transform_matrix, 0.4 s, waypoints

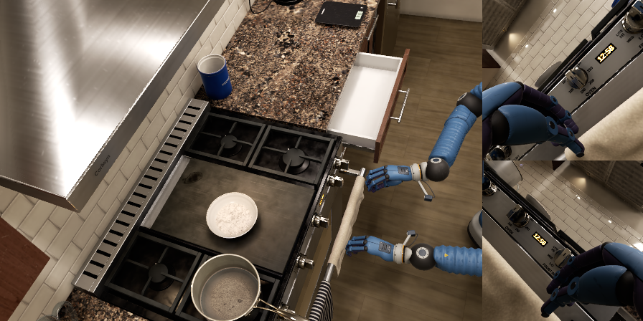R 843 -217 806, 66 -29 -70, 64 -28 72, 11, tips 15 28 144, 23 54 143, 6 54 142, -11 56 137. L 1031 -29 802, 53 -44 -73, -57 45 -69, 10, tips 15 -28 144, 23 -53 142, 6 -53 142, -10 -54 138. Camera 1418 565 2310, -9 -61 -79, -92 36 -17
right matrix: 0.403 0.638 0.656 0.843 0.915 -0.284 -0.285 -0.217 0.004 0.715 -0.699 0.806; gripper: 0.011; thumb: 0.015 0.028 0.144; index: 0.023 0.054 0.143; middle: 0.006 0.054 0.142; ring: -0.011 0.056 0.137
left matrix: -0.630 -0.566 0.532 1.031 -0.776 0.455 -0.437 -0.029 0.005 -0.688 -0.726 0.802; gripper: 0.010; thumb: 0.015 -0.028 0.144; index: 0.023 -0.053 0.142; middle: 0.006 -0.053 0.142; ring: -0.010 -0.054 0.138

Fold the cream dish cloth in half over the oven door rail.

right matrix: 0.419 0.712 0.563 0.879 0.908 -0.332 -0.257 -0.242 0.004 0.619 -0.786 0.800; gripper: 0.000; thumb: 0.015 0.033 0.144; index: 0.023 0.045 0.143; middle: 0.006 0.046 0.142; ring: -0.011 0.049 0.137
left matrix: -0.630 -0.611 0.480 1.056 -0.777 0.491 -0.394 -0.064 0.005 -0.621 -0.784 0.799; gripper: 0.000; thumb: 0.015 -0.033 0.144; index: 0.023 -0.046 0.142; middle: 0.006 -0.046 0.142; ring: -0.010 -0.046 0.138
